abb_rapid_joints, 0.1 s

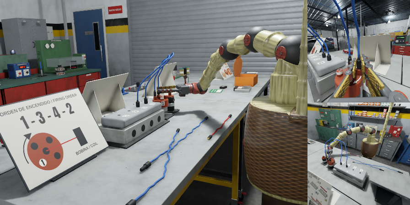R joints 41 77 15 41 95 87 46, 818 -310 163, 72 70 2, 70 -72 1, 14. Torso joints 339. Base. Camera -94 1177 480, 53 -82 -22, -84 -54 -4
MoveAbsJ [40.5,76.8,15.1,40.9,94.5,86.9,46.1], vmax, fine, tool0;
g_MoveTo 13.6;
Set_torso [339.1];
Set_base [0.0,0.0,0.0];

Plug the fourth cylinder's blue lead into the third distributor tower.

MoveAbsJ [40.5,78.4,14.7,39.9,94.0,86.2,46.4], vmax, fine, tool0;
g_MoveTo 0.0;
Set_base [0.0,-0.1,0.0];
